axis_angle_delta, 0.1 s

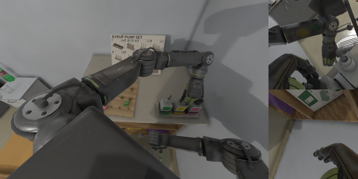R 241 -77 686, -36 -56 -75, 91 -4 -40, 96, tips 15 -12 123, 21 106 124, 4 106 125, -13 107 122, -28 104 102. L 481 -4 941, 0 -1 -100, 91 41 -1, 35, tips 15 -20 124, 24 -70 126, 6 -71 126, -10 -43 55, -22 -42 51. Base. Head 37 53. Camera 83 45 1418, 47 36 -80, 61 -79 0

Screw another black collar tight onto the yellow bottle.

right position: 0.0 0.0 0.0; thumb: 0.0 0.0 0.0; index: 0.0 0.0 0.0; ring: 0.0 0.0 0.0
left position: 0.0 0.0 0.0; rotation: 0.01 0.01 1.00 14.2; gripper: 4.2; thumb: 0.0 0.3 0.0; index: 0.0 -0.4 0.0; middle: 0.0 -0.3 0.0; ring: 0.0 0.0 0.0; little: 0.1 0.1 0.1
base: 0.0 0.0 0.0
